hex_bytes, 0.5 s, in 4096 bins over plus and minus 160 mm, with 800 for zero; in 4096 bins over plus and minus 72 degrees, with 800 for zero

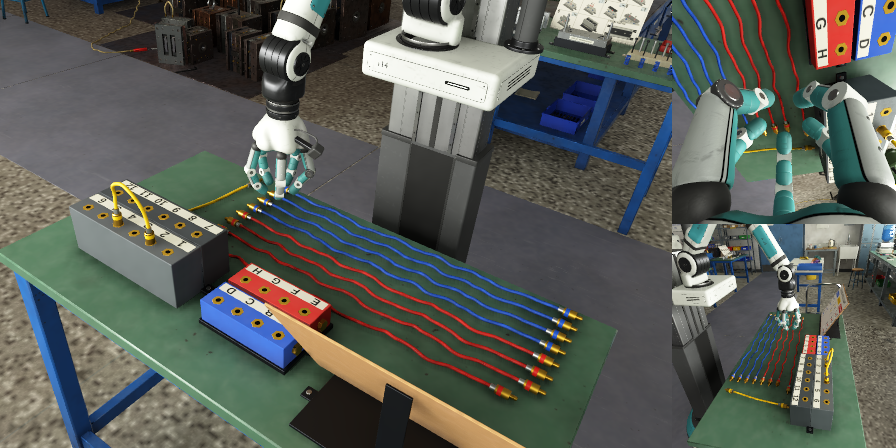R -76 581 960, -4 100 0, -98 -4 20, 42, tips 0 -29 146, 27 -9 146, 17 24 147, -17 23 146, -27 -9 147. Base. Camera 798, 4 57 82, 100 -6 0

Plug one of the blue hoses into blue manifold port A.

91003F9B283C80B8BCBBB800800800800800800800800800800800800800800800800800800
